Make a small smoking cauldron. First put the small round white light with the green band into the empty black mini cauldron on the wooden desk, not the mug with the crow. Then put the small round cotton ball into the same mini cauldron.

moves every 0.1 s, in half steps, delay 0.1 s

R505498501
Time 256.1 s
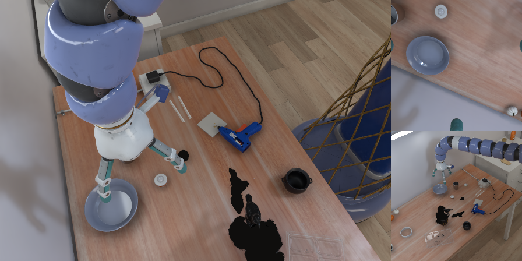C558 R469613304500600500538500407142t500418647i571541647m429541647e517522347

R504500502
R504510502e500514500
R505522501e500526500
R504538500e502542499
R503552501e502554496
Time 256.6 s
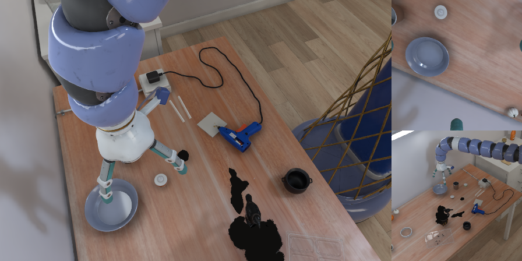C558 R469617305500600500537500407142t500418647i571541647m429541647e518525346

R503566501e504566495
R504568500e504568495
R505566501e503568498
R504560502e502566499
R504560502e502566499
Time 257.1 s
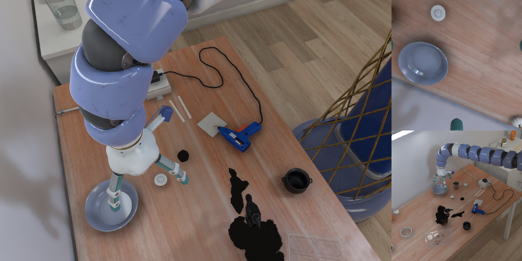C558 R469629305500600500537500407142t500418647i571541647m429541647e518538346

R504558502e500564500
R504560500e500564500
R504558500e499562503
R504558502e499564503
R504558502e499564503
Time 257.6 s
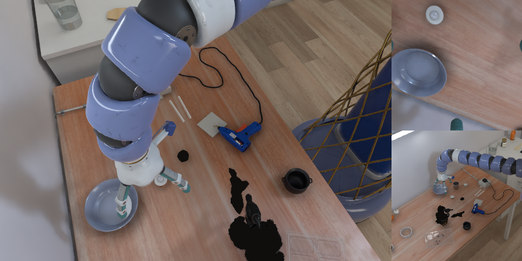C558 R469642304500600500538500407142t500418647i571541647m429541647e518551346

R504560502e500566500
R503560501e502564499
R503556501e498560501
R504544500e494552506
R504530502
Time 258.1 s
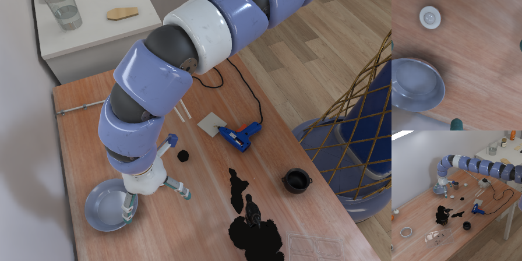C558 R469654305500600500537500407142t500418647i571541647m429541647e518563346

R504514502
hold
hold
R505500501
hold
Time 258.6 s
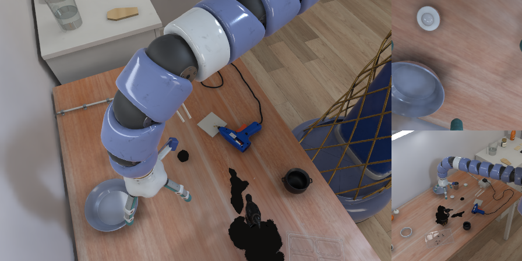C558 R469655305500600500538500407142t500418647i571541647m429541647e518565346

hold
R503498510t500503500i497498500m503498500e490502518
R501498518t500512500i490494500m510494500
R498498527i490494500m510494500
R497498537t500510499i491495499m509495499
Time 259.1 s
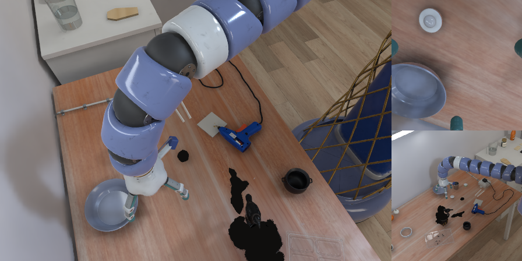C558 R469655307500600500538500407124t500430647i561535647m439535647e516565350

R495498545t500506500i491495500m509495500
R492498554t500505500i490495500m510495500
R490498557t500505500i490494500m510494500
R488498570t500507500i490494500m510494500e474480565
R484500586t500508500i490494500m510494500e473476575
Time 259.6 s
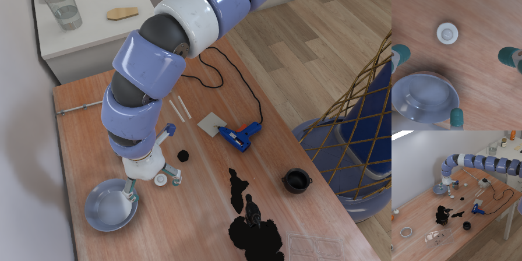C558 R467655316500600500538500407099t500438647i548528647m452528647e511561361

R475498602500500500500t500508500i490494500m510494500
R464496615t500508500i490494500m510494500
R460498627t500509500i490494500m510494500
R450498630t500509500i489494500m511494500
R442498633t500511500i489494500m511494500
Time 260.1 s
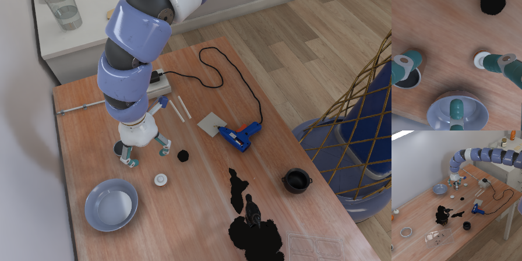C558 R458656342500600500538500407063t500453647i531518647m469518647e505554379

R436498630t500512500i489494500m511494500
R431502623t500512500i490494500m510494500
R432514613t500512500i495497500m505497500
R440526599t500513500i496497500m504497500
R458534570t500507499i498499499m502499499
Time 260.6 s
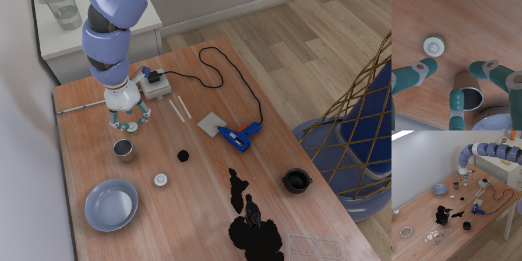C558 R446657363500600500538500407036t500471647i521512647m479512647e496556395

R478536541t500505498i490494496m510494496
R494526517t500504500i499500500m501500500
R499514505t500506498i494496497m506496497
Rt500511496i489494494m511494494
Rt500501500i499500500m501500500
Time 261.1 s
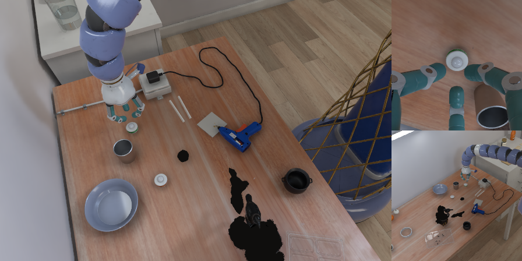C558 R443662369500600500538500407011t500483643i510506642m490506642e495561398

Rt500497502i507504503m493504503
Rt500495503
hold
R503496498
R505494497
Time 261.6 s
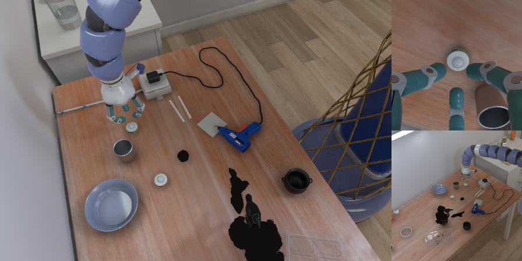C558 R443662369500600500538500407028t500478646i519511646m481511646e495561398

hold
hold
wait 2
R503502498
R502508499
R501518497
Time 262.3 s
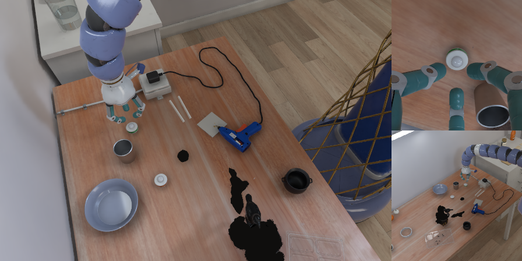C558 R443663368500600500538500407028t500478646i519511646m481511646e495561398

R500528496
R497538495
R497548495
R501552495
R502548499
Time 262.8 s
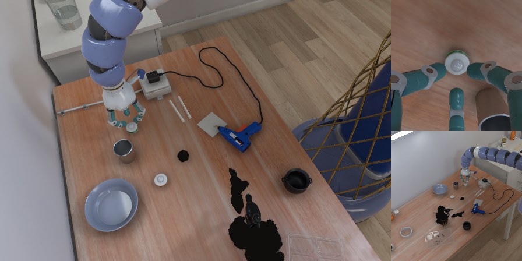C558 R443671368501600500538500407028t500478646i519511646m481511646e496572396

R501532497
R503522501
hold
hold
Rm500500501
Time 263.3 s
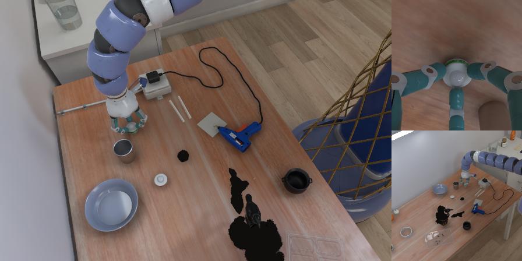C558 R442675368500600500538500407028t500478646i519511646m481511646e497577395

hold
hold
R503502498t500505500i497498500m504498500
hold
Rt500505500i496498500
Rt500501500i499500500m501500500
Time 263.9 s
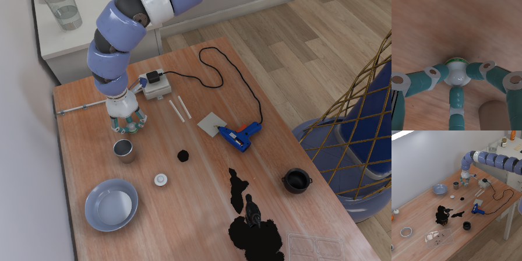C558 R442675367500600500538500407022t500483646i518510646m483509647e497577395

Rt500505498i493497497m507496497
Rt500509496i487493494m513493494
Rt500512494i484491491m516491491
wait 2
R504492500i483491491m517490491
R507476500499500498500t500513494
R511450498
R517428494
R530420491
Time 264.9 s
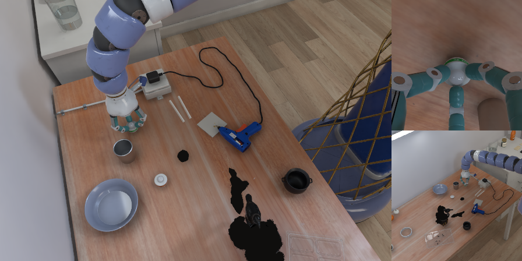C558 R444670367500600500538500407021t500483646i517510646m483509647e496570397

R538420486
R544440488
R536458490t500512494i484491492m516491491
R526478493
hold
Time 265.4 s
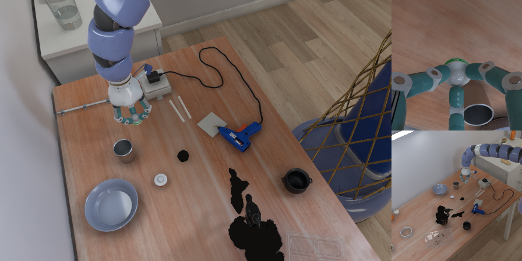C558 R450660365500600500538500407021t500483646i517510646m483509647e499555398

hold
hold
R502498499
hold
Rt500511495i485492492m515491492
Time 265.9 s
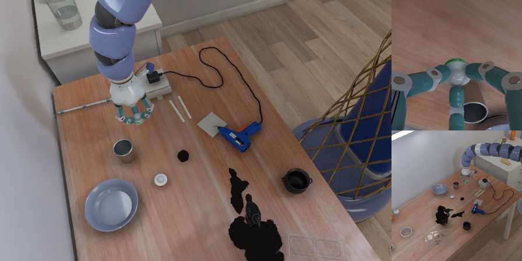C558 R451659365501600499538499407021t500483646i517510647m483509647e499555398

R502500499e498508501
Re497506499
Re498504497
Re497500495
Re499498494
Re500500496
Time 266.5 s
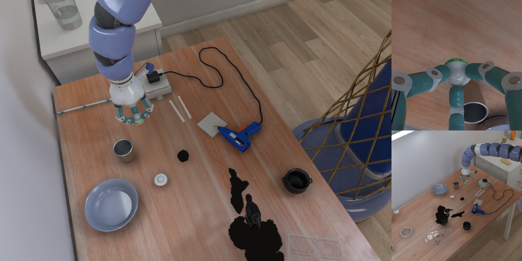C558 R450659365501600500538499407021t500483646i517510647m483509647e498555397

hold
R503498498e501500495
R503496501
R503494501e501496497
Rm515492492
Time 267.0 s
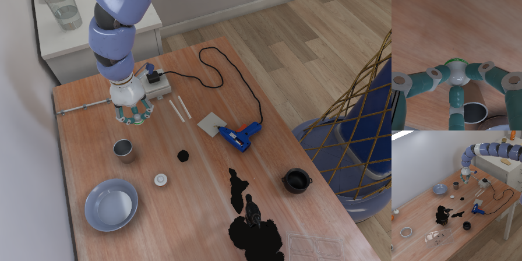C558 R450659365501600499537499407021t500483646i517510647m483509647e498554397

hold
hold
R503498498
hold
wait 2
Re504522507
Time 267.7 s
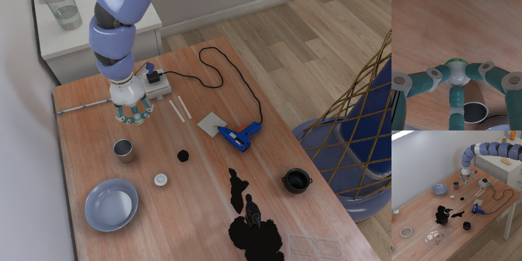C558 R450659365501600500538499407021t500483646i517510647m483509647e498554397

Re508532509
Re512538512
Re511540510
Re512540509
Re513542506
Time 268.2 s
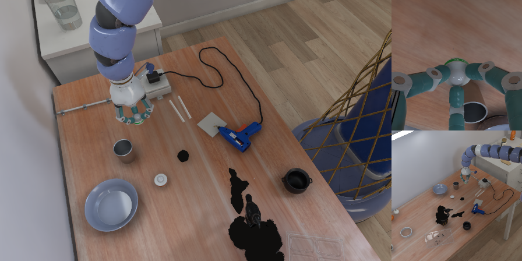C558 R450659365501600500538499407021t500483646i517510647m483509647e501560398

R502498499e515544502
Re515540498
Re516542495
Re515538493
Re513540490
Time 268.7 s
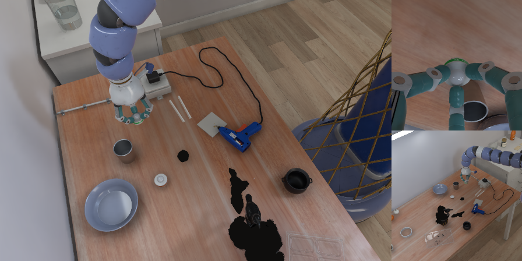C558 R451659365501600499538499407021t500483646i517510647m483509647e504568399

Re514536489
Re511534487
Re512530488
Re510530485
R502498499e510528485
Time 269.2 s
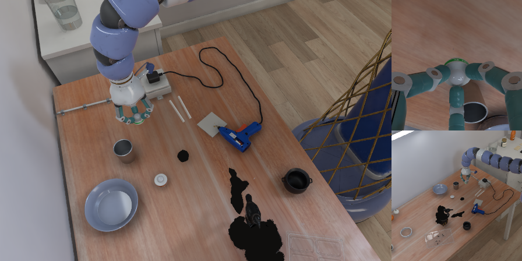C558 R451659365501600499538499407021t500483646i517510647m483509647e507574396

Re508524486
Re506522487
R511498498
R519496493501500502500
R539496488504500502500
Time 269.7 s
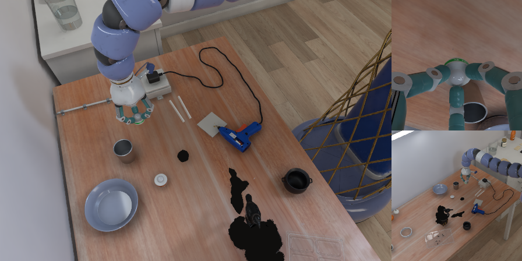C558 R451658365500600499538499407021t500483646i517510647m483509647e511580394

R561498482
R579496476
R592496470
R604498470
R610496466
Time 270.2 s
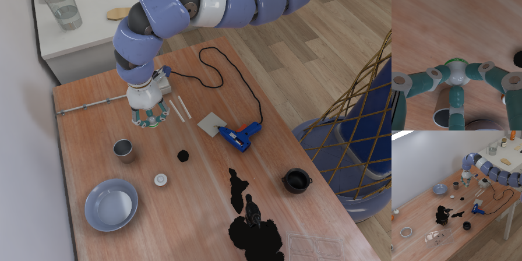C558 R468658360499600500538500407021t500483646i517510647m483509647e528590384

R625498463
R635498461
R642498457
R646498456e643502423
R643496451e641492427
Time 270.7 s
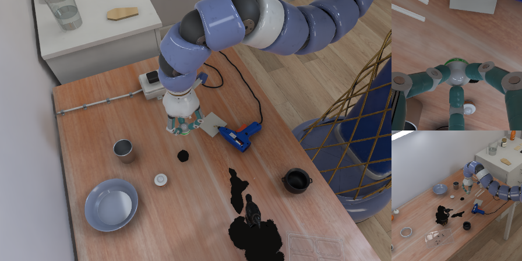C558 R491657353499600500537500407021t500483646i517510647m483509647e555596369

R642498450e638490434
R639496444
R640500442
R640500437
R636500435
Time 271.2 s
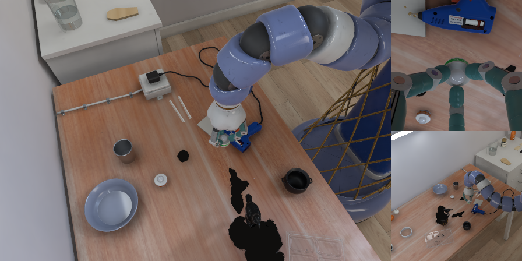C558 R521657341499600500537500407021t500483646i517510647m484509647e582595357

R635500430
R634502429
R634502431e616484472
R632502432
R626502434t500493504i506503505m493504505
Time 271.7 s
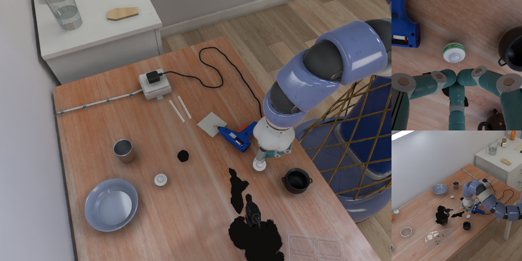C558 R545658328500600501538501407000t500492642i507504641m494504641e606593351

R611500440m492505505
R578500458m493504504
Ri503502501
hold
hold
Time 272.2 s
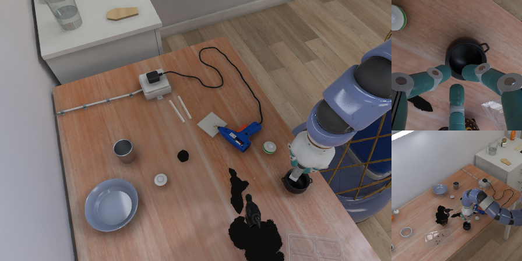C558 R559658320500600501538501407017t500484647i514508646m486508646e618592349

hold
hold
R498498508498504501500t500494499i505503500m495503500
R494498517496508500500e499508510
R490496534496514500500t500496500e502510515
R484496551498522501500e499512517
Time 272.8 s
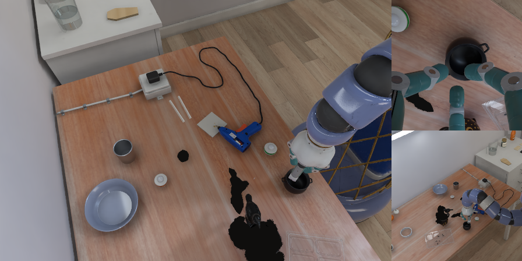C558 R559658322500600500535500406026t500479646i518510646m482510646e619592350

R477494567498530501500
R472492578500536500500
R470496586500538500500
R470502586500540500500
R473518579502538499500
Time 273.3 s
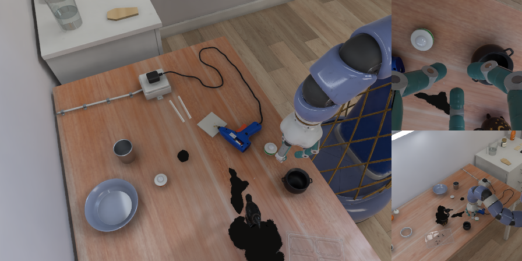C558 R553657338499600498512498401028t500478647i519511646m481511646e617594354

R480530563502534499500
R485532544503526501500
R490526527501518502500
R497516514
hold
